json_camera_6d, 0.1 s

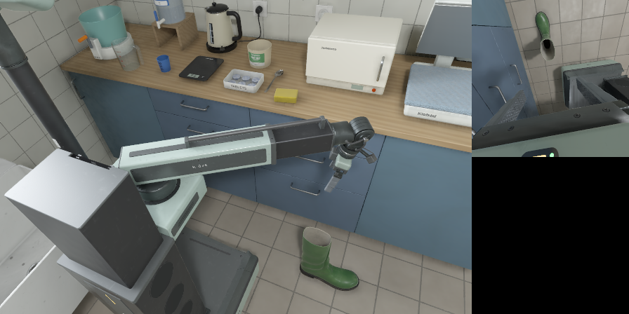R 361 75 1194, -13 63 77, -34 70 -63, 110. Camera 1758, -10 -69 -71
{"arm": {"position": [0.361, 0.075, 1.194], "rotation": [0.932, 0.343, -0.119, -0.338, 0.698, -0.631], "gripper": 0.110}}

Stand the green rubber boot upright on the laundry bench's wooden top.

{"arm": {"position": [0.361, 0.079, 1.198], "rotation": [0.932, 0.343, -0.120, -0.338, 0.698, -0.631], "gripper": 0.110}}
